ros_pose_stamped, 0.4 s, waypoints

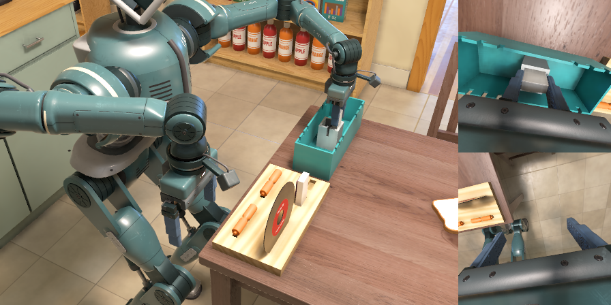R 388 -358 298, 0 0 -100, 0 -100 0, 110. L 463 320 116, 1 0 -100, -3 -100 0, 39. Base. Camera 728 -871 929, -36 69 -62, 89 46 -1
right_pose: {position: {x: 0.3882, y: -0.3575, z: 0.2984}, orientation: {x: -1.000, y: 0.000, z: 0.000, w: 0.000}}
right_gripper: {position: 0.1100}
left_pose: {position: {x: 0.4631, y: 0.3204, z: 0.1155}, orientation: {x: 1.000, y: -0.016, z: 0.005, w: 0.001}}
left_gripper: {position: 0.0392}
base: {forward: 0.0000, left: 0.0000, turn_left: 0.000}

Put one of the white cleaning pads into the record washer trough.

right_pose: {position: {x: 0.3884, y: -0.3574, z: 0.2986}, orientation: {x: -1.000, y: 0.000, z: 0.000, w: 0.000}}
left_pose: {position: {x: 0.4624, y: 0.3200, z: 0.1046}, orientation: {x: 1.000, y: -0.016, z: 0.002, w: 0.002}}
left_gripper: {position: 0.0325}
